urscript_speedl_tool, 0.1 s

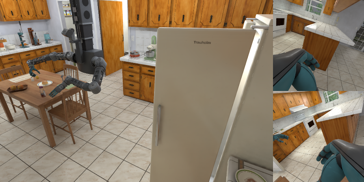R -1308 752 1990, 78 60 -19, -24 1 -97, 57, tips 15 11 124, 21 83 126, 4 83 125, -12 83 122. L -892 789 1520, -77 64 6, 9 1 100, 79, tips 15 0 125, 21 -93 126, 4 -93 126, -13 -94 122. Base. Camera 1824, 0 45 89, 100 0 0

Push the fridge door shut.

speedl(in_tool([0.000, 0.000, 0.000, 0.00, 0.00, 0.00]), a=5) # right
rq_move(103) # right
set_thumb([0.000, 0.000, 0.000]) # right
set_index([0.000, 0.000, 0.000]) # right
set_middle([0.000, 0.000, 0.000]) # right
set_ring([0.000, 0.000, 0.000]) # right
speedl(in_tool([0.000, 0.000, 0.000, 0.00, 0.00, 0.00]), a=5) # left
rq_move(45) # left
set_thumb([0.000, 0.000, 0.000]) # left
set_index([0.000, 0.000, 0.000]) # left
set_middle([0.000, 0.000, 0.000]) # left
set_ring([0.000, 0.000, 0.000]) # left
set_base([-0.005, 0.275, 0.61])
